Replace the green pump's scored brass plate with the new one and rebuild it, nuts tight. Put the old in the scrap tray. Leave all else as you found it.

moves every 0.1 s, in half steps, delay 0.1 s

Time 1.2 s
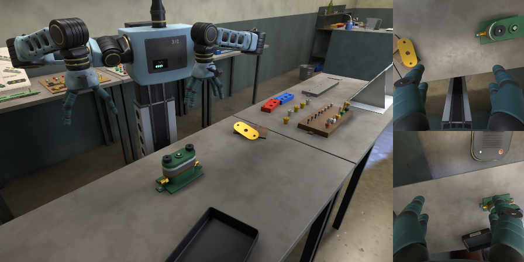C528 R424571405500600501583499555112t519434631i519566631m481566631r481434631e363535447 L507578453500600500417500445112t519566631i519434631m481434631r481566631e559539509

B507484512
B504493506
B509492506
B519483513
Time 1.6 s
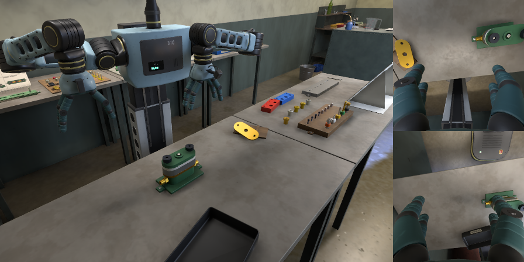C528 R425569401500600500582500558112t519434631i519566631m481566631r481434631e362535439 L508578451500600500418500442112t519566631i519434631m481434631r481566631e557539507

B530472520
B539464526
B545460529
B546459530
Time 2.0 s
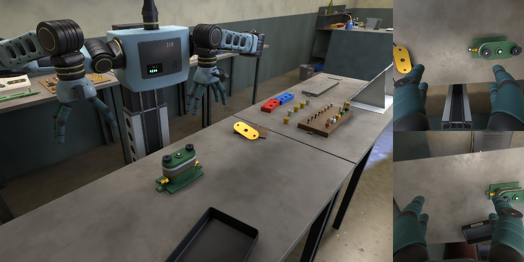C528 R432571377500600500577500563112t519434631i519566631m481566631r481434631e367535413 L511578433500600500423500437112t519566631i519434631m481434631r481566631e556539493

B544460529
B539464527
B532471522
B522480515
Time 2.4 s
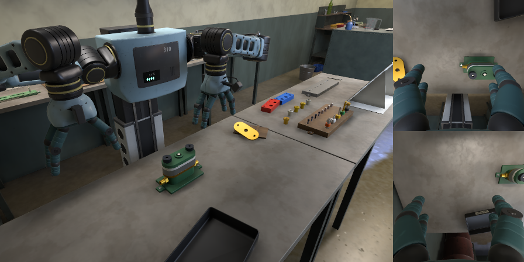C528 R442571354500600501572500569112t519434631i519566631m481566631r481434631e374535384 L517578416500600500428500431112t519566631i519434631m481434631r481566631e557539480

B511490507
hold
hold
hold
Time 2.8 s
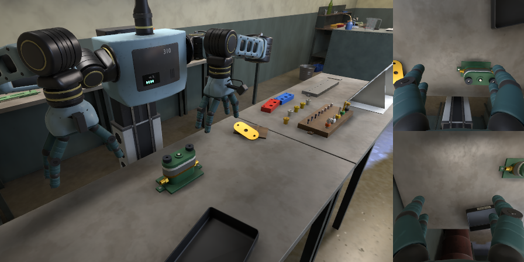C528 R444570351500600500571500570112t519434631i519566631m481566631r481434631e376535380 L517578414500600500429500430112t519566631i519434631m481434631r481566631e557539478

hold
hold
hold
hold
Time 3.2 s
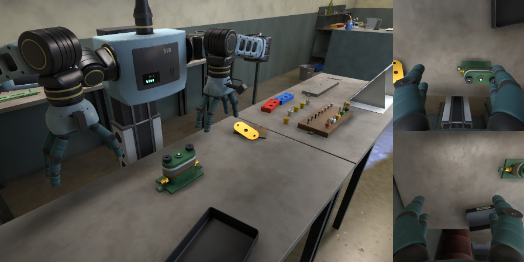C528 R444571350500600501571500570112t519434631i519566631m481566631r481434631e376535380 L517578413500600501429500430112t519566631i519434631m481434631r481566631e557539477

hold
hold
hold
hold
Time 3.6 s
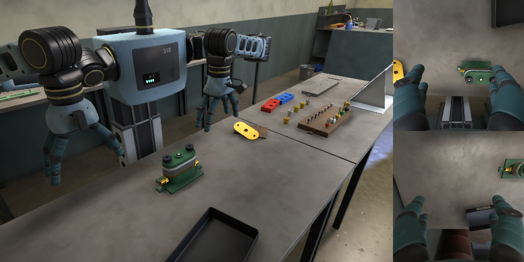C528 R444570351500600500571500570112t519434631i519566631m481566631r481434631e376535380 L517578414500600500429500430112t519566631i519434631m481434631r481566631e557539477

R509504513500498500500t500508500i500492500m500492500r500508500 L500500521t500492500i500508500m500508500r500492500e509490513
R518508531498494499500t500512500i500488500m500488500r500512500 L499498544t500488500i500512500m500512500r500488500e520482531
R534516552497490497500t500511500e506502494 L500498575t500488500i500512500m500512500r500488500e529480550
R546522568497488497500t500511499i500489499m500489499r500511499 L500498596t500489500i500511500m500511500r500489500e538492566
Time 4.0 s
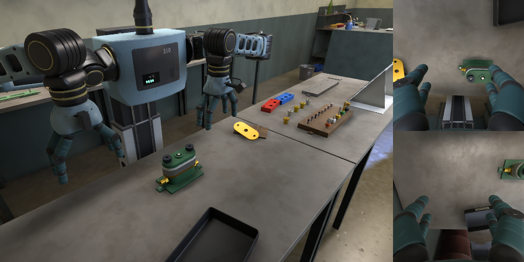C528 R447572354500600499569500572095t519445631i519556632m481556632r481444632e376535380 L517578419500600500429500430095t519555631i519444631m481444631r481556631e560537482

R552528576497486497500t500511500i500489500m500489500r500511500 L500500609t500489500i500511500m500511500r500489500
R555530581497484495500t500511500i500489500m500489500r500511500 L500500609t500489500i500511500m500511500r500489500
R557532582497482495500t500512500i500488500m500488500r500512500 L501500594t500489500i500511500m500511500r500489500
R558532585499482496500t500512500i500489500m500489500r500511500e535480481 L499498573t500489500i500511500m500511500r500489500
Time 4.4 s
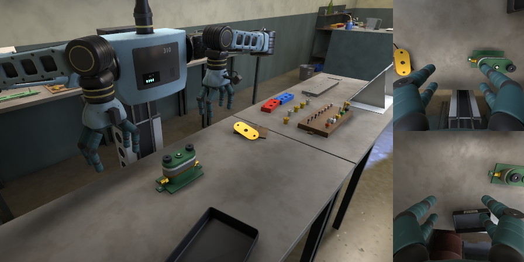C528 R456577368502600497563501578070t519458631i519544631m481544631r481456631e379532378 L517578437500600499429500430071t519543631i519456631m481456631r481544631e566537494

R558532585499484496500t500512500i500489500m500489500r500511500 L499498546t500489500i500511500m500511500r500489500
R559532583499484496500t500511500i500488500m500488500r500512500 Lt500488500i500511500m500511500r500489500
R559532583498484493500t500505500i500489500m500489500r500511500 L500500508t500495500i500511500m500511500r500489500
R559532583498482493500t500504500i500495500m500495500r500505500 Lt500495500i500505500m500505500r500495500
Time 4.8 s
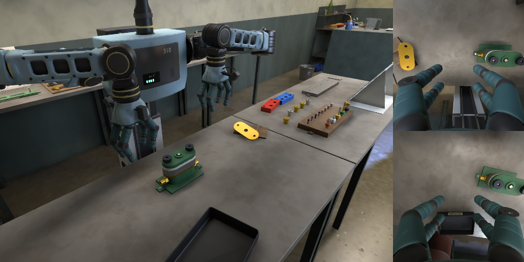C528 R466583381504600496555501584045t519471631i519531631m481531631r481469631e388527374 L517578442500600500429500430046t519530631i519468632m481468632r481532632e567538498

R558532585500482494500t500501500 Li500505500m500505500r500495500
R557534582499484496500t500510498i500488497m500488497r500512497 Lt500489498i500513497m500513497r500487497
R552538576499484496500t500501499i500498499m500498499r500502499e584466486 Lt500498499i500502499m500502499r500498499
R546544568499486496500t500499500i500499500m500499500r500501500 Lt500501500
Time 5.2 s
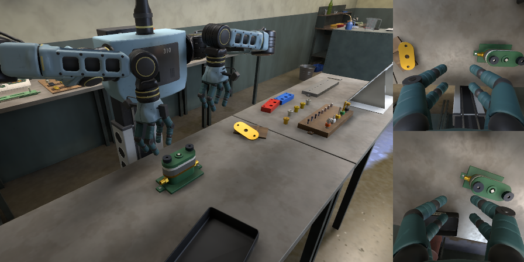C528 R475588393507600495547501588034t519476631i519525631m481525631r481475631e397523372 L517578442500600500429500430032t519524631i519476631m481476631r481525631e567538498

R536548555499488496500t500496501 Li500496501m500496501r500504501
R528552540
R517550526501496496500
R508546515501498496500
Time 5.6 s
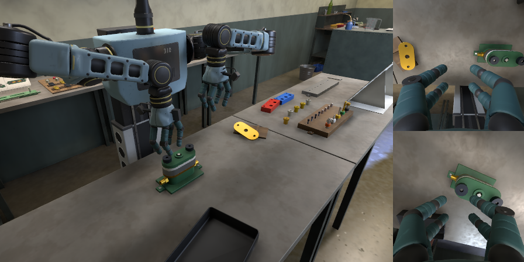C528 R481597403509599495542501591038t519472631i519527631m481527631r481473631e413520370 L517578442500600500429500430038t519527631i519473631m481473631r481527631e567538498

R502530507
hold
hold
hold
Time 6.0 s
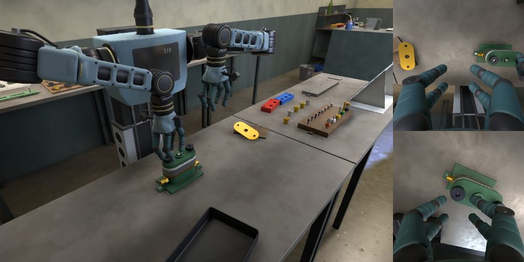C528 R482601404510599496541500591038t519472631i519527631m481527631r481473631e414522369 L517578442500600500429500430038t519527631i519473631m481473631r481527631e567538498

hold
hold
hold
R499498502 L499498504
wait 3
R498510501
R498520501
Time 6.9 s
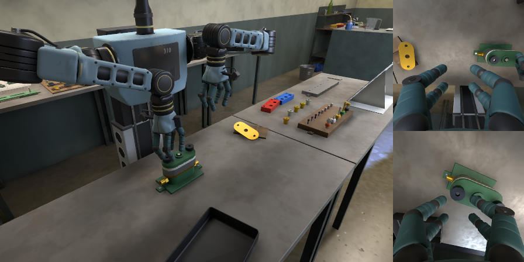C528 R482602403510599496541500591038t519472631i519527631m481527631r481473631e414522369 L517578442500600500429500430038t519527631i519473631m481473631r481527631e567538498

R498528501499500502500
R497526503
R498518501
R498510501
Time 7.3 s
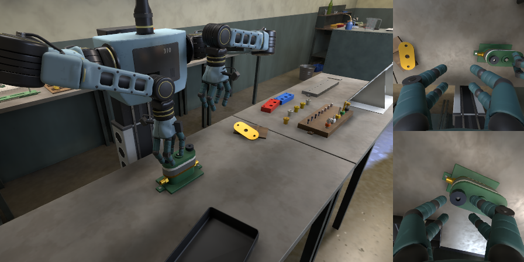C528 R481606403509599495541500591038t519472631i519527631m481527631r481473631e416523368 L517578442500600500429500430038t519527631i519473631m481473631r481527631e567538498

R499504502
hold
hold
Rt500506500i500494500m500494500r500506500
Rt500512500i500488500m500488500r500512500
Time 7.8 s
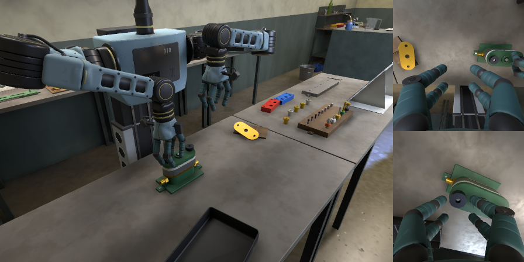C528 R481607403509599495541500591038t519473631i519527631m481527631r481473631e416524368 L517578442500600500429500430038t519527631i519473631m481473631r481527631e567538498

R498500501t500505500i500497500m500497500r500503500
Rt500509497i500486496m500486496r500514496
Rt500518492i500473487m500474487r500526487
Rt500527485i500459474m500461475r500539475
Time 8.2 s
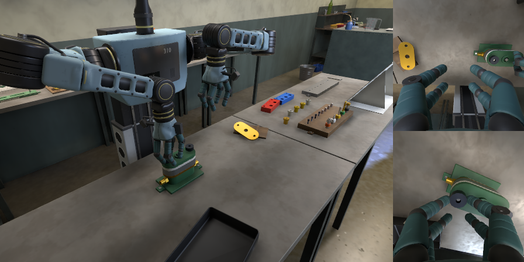C528 R481607403509599495541500591023t519480631i519520631m481516630r481484630e416524368 L517578442500600500429500430038t519527631i519473631m481473631r481527631e567538498

Rt500528485i500458472m500468477r500532477
Rt500529485i500457471m500473481r500527481
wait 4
R498496506
hold
hold
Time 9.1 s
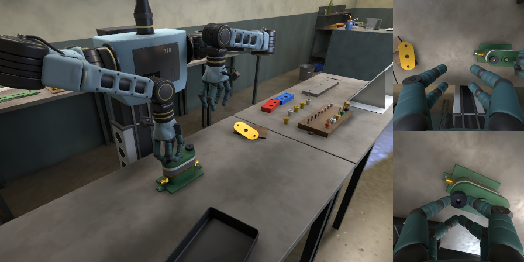C528 R481607403510599495541500591021t519482630i519518630m481505626r481495626e416524368 L517578442500600500429500430038t519527631i519473631m481473631r481527631e567538498

R500496513500454500500e501494502
R502496520500406500500e499494502
R501496525500368500500
R496496526500358500500
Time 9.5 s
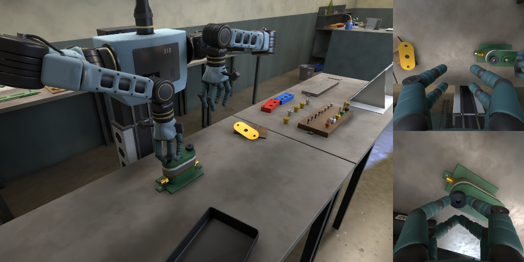C528 R482607405510599499510500599021t519481630i519518630m481505626r481495626e416523369 L517578442500600500429500430038t519527631i519473631m481473631r481527631e567538498

R492496525500356500500
R489496524500356500500e501506498
R485496521500354500500e502504499
R482496518500354500500e504504499
